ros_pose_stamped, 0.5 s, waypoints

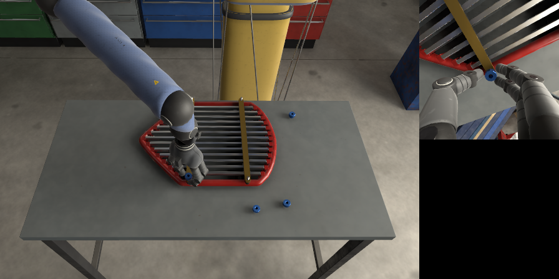R 718 -299 919, 0 0 -100, 51 86 0, 24, tips 0 -24 176, 15 23 178, -15 23 178. Base. Camera 1266 -232 1881, -59 1 -81, -1 100 1
pose: {position: {x: 0.7178, y: -0.2993, z: 0.9193}, orientation: {x: 0.266, y: 0.964, z: -0.001, w: 0.003}}
gripper: {position: 0.0237}
thumb: {thumb_x: 0.0000, thumb_y: -0.0235, thumb_z: 0.1761}
index: {index_x: 0.0152, index_y: 0.0226, index_z: 0.1783}
middle: {middle_x: -0.0152, middle_y: 0.0226, middle_z: 0.1780}
base: {forward: 0.0000, left: 0.0000, turn_left: 0.000}

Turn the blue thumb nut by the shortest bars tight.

pose: {position: {x: 0.7208, y: -0.2995, z: 0.9204}, orientation: {x: -0.205, y: 0.979, z: -0.003, w: 0.003}}
gripper: {position: 0.0239}
thumb: {thumb_x: 0.0000, thumb_y: -0.0239, thumb_z: 0.1762}
index: {index_x: 0.0152, index_y: 0.0225, index_z: 0.1785}
middle: {middle_x: -0.0152, middle_y: 0.0225, middle_z: 0.1782}
